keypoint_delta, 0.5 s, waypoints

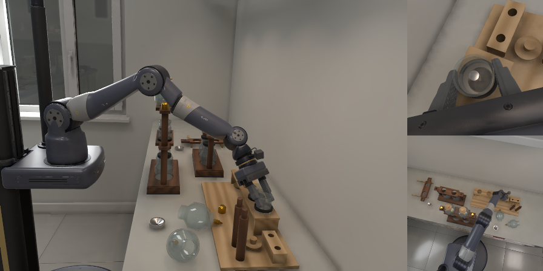R 222 468 898, 44 77 -46, -72 0 -70, 49. Base. Camera 1399, 2 28 96, 100 -5 0

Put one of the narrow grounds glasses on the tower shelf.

R498429508494499496506499506 B500500500
